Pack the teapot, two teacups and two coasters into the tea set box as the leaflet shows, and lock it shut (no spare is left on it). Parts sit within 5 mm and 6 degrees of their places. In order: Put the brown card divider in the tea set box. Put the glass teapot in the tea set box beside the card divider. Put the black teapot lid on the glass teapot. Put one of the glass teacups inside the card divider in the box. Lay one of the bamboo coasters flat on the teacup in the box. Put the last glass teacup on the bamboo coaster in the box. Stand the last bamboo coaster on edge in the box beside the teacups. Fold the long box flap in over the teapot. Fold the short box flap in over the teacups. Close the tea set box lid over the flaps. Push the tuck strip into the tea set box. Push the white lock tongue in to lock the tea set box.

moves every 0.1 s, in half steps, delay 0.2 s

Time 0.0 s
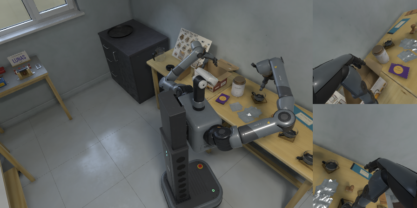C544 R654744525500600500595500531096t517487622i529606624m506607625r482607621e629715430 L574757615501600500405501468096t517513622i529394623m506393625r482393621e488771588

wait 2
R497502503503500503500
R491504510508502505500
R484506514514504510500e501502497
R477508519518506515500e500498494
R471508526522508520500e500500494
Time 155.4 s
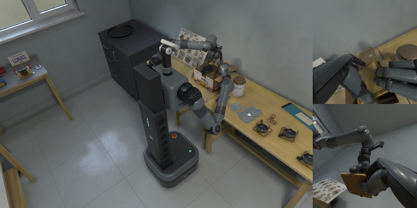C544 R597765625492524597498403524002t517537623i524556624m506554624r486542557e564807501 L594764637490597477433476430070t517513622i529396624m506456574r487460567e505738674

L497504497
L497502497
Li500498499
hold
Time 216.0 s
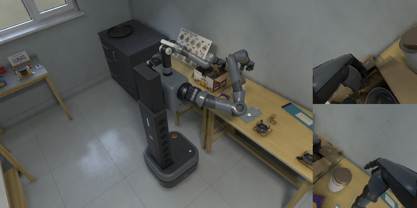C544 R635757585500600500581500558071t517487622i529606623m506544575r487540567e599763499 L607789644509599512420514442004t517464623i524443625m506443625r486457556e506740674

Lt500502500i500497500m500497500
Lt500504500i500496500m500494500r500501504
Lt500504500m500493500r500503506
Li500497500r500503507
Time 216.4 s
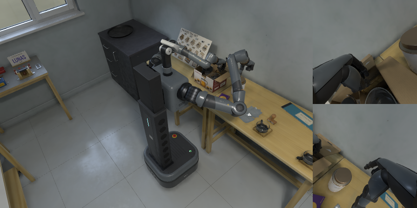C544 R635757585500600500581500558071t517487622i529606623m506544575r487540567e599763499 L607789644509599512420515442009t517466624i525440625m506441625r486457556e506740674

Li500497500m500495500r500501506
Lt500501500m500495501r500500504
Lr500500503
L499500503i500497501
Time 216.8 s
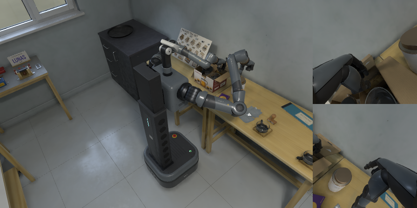C544 R635757585500600500581500558071t517487622i529606623m506544575r487540567e599763499 L607789643509599512420515442016t517469624i525438624m506437623r487460564e506740674

L498500501m500497502
L500492500
L500476500
L500462500i500501500m500501500
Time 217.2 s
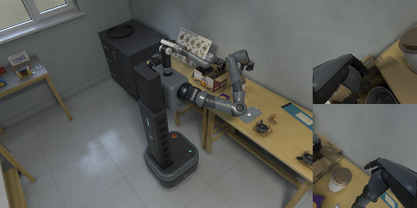C544 R635757585500600500581500558071t517487622i529606623m506544575r487540567e599763499 L607789643510599512420515442018t517470624i525436625m506435624r487460566e506740674

L500454500m500503500
L499458498m500503499
L500470500
L500486500
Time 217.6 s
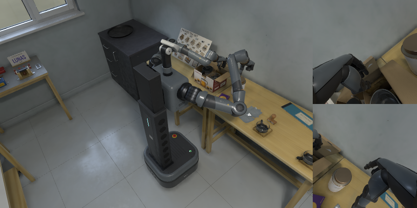C544 R635757585500600500581500558071t517487622i529606623m506544575r487540567e599763499 L607782644509599512420515442018t517470624i525436625m506434625r487460566e505737674

hold
L500498500
hold
hold
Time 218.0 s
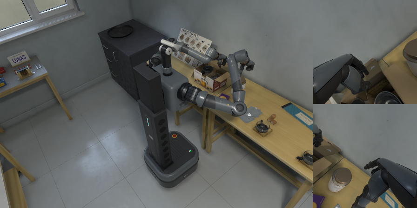C544 R635757585500600500581500558071t517487622i529606623m506544575r487540567e599763499 L607778643509599512420515442017t517470624i525436625m506436624r487460566e505736674

B496500500
B484500501
R497498499 B468500503
B455500505
B450500506
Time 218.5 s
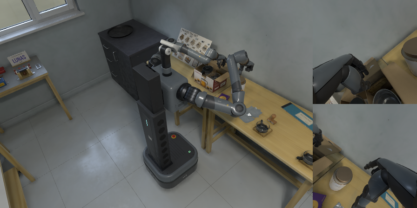C544 R633758583499600500581501558071t517487622i529606623m506544575r487540567e597763497 L605779642509599511420514442017t517470624i525436625m506436624r487460566e503736672

B450500505
B458500504
B473500503
hold
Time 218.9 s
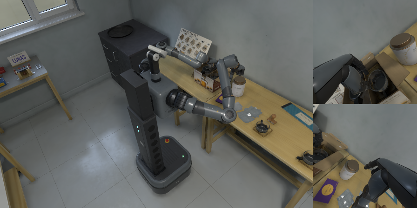C544 R613756572500600500580500559071t517487622i529606623m506544575r487540567e582763487 L584777630510599512421515441017t517470624i525436625m506436624r487460566e485736660

hold
hold
hold
hold
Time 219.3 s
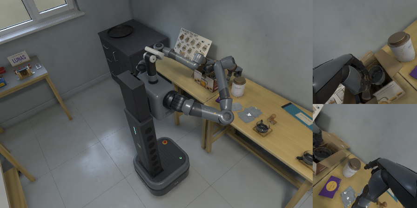C544 R611757570500600500580500560071t517487622i529606623m506544575r487540567e576763484 L581778628509599512421514440017t517470624i525436625m506436624r487460566e479736656

hold
hold
hold
hold
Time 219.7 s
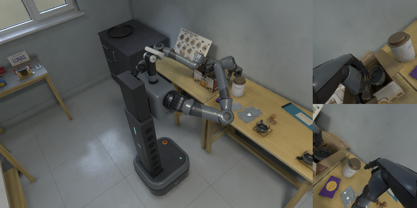C544 R610757570500600500580500560071t517487622i529606623m506544575r487540567e577763484 L581777628509599512421515440017t517470624i525436625m506436624r487460566e479736657

hold
Lt501500500i500499500
Lt517495500i501490501m500494503r500500502
Lt540476491i504459497m500477505r500499518
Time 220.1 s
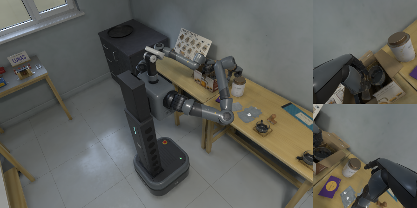C544 R610757570500600500580500560071t517487622i529606623m506544575r487540567e576763483 L581777628509599512421515440017t517470624i525436625m506436624r487460566e479736656

Lt549458476i506440486m500436496r498470548
Lt534445461i507436472m500424480r494419543
Lt506448458i504464479m500444478r491400512
Lt490465472i502484487r493427487
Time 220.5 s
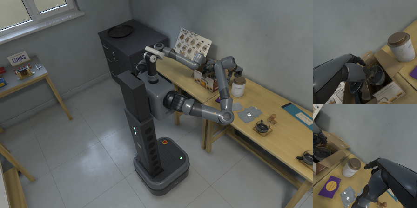C544 R610757570500600500580500560071t517487622i529606623m506544575r487540567e576763483 L581778628509599512421514440035t564442610i530388619m506393629r487450602e479736656

Lt489485489m500493494
Lt493498501i500502503m500509507r500496497
Lt494508511i499512510m500551519r503531516
Lt488515515i498519514m500596496r508582508
